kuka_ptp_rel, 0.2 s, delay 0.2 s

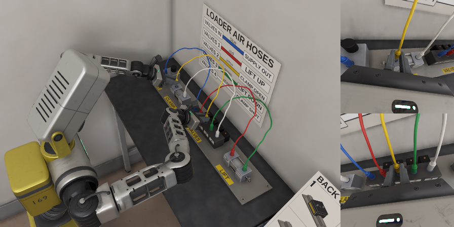R joints 93 6 -106 78 -147 65 93, 638 30 955, 87 2 -50, 3 -100 0, 14. L joints 93 60 -107 87 -107 17 22, 645 304 955, 82 -30 -49, -33 -94 1, 14. Torso joints 367. Base. Camera 64 -690 1947, 33 60 -73, 87 -49 -1

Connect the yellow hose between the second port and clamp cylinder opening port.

R: PTP_REL {A1 -1.41, A2 -0.33, A3 -0.45, A4 -1.24, A5 -0.93, A6 -1.05, A7 0.61}
R: GRIP(0.0)
L: PTP_REL {A1 0.47, A2 -1.02, A3 -3.00, A4 -1.07, A5 -1.70, A6 -2.03, A7 2.37}
L: GRIP(0.0)
